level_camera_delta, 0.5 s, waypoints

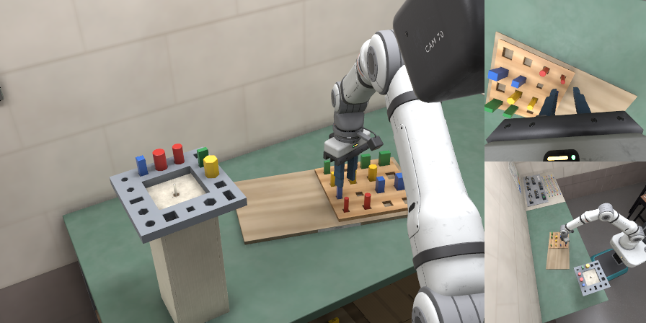R 193 834 1123, -2 100 0, -78 -1 -63, 31. Camera 1738, -4 56 83, 100 7 0

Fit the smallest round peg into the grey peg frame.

R504567501501499499500
